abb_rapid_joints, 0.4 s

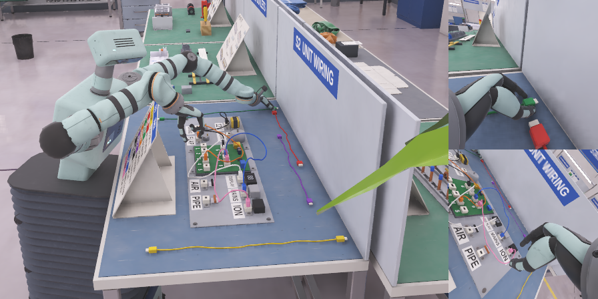R joints 116 102 -68 119 133 -79 36, 483 -252 1054, 4 2 -100, 82 57 4, 19, tips 13 17 105, 13 61 105, 5 36 62. L joints 100 83 -123 67 -151 48 -17, 638 679 810, 75 20 -63, 26 -97 0, 11, tips 14 -23 105, 13 -58 106, 5 -37 62. Torso joints 121. Base. Camera 820 -1626 1660, -16 89 -42, 99 17 -2
T_ROB_R: MoveAbsJ [116.1,102.2,-67.6,119.1,132.9,-78.8,35.9], vmax, fine, tool0;
T_ROB_R: g_MoveTo 18.8;
T_ROB_R: Set_thumb [12.7,17.3,104.8];
T_ROB_R: Set_index [13.0,61.1,105.2];
T_ROB_R: Set_middle [5.4,36.4,62.2];
T_ROB_L: MoveAbsJ [99.5,82.9,-123.3,67.4,-151.2,48.1,-16.5], vmax, fine, tool0;
T_ROB_L: g_MoveTo 11.3;
T_ROB_L: Set_thumb [13.8,-23.2,104.9];
T_ROB_L: Set_index [13.2,-57.7,105.8];
T_ROB_L: Set_middle [5.4,-36.7,62.4];
Set_torso [120.5];
Set_base [0.0,0.0,0.0];

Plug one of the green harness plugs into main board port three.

T_ROB_R: MoveAbsJ [116.1,102.1,-67.6,119.0,132.9,-78.9,35.9], vmax, fine, tool0;
T_ROB_R: g_MoveTo 18.5;
T_ROB_R: Set_thumb [12.9,17.4,104.8];
T_ROB_R: Set_index [13.0,61.0,105.2];
T_ROB_R: Set_middle [5.3,36.5,61.6];
T_ROB_L: MoveAbsJ [99.4,82.7,-123.3,67.2,-151.0,48.0,-16.5], vmax, fine, tool0;
T_ROB_L: g_MoveTo 0.0;
T_ROB_L: Set_thumb [12.8,-31.9,104.1];
T_ROB_L: Set_index [13.3,-47.2,105.3];
T_ROB_L: Set_middle [5.4,-36.6,62.6];
Set_base [0.1,0.2,0.0];
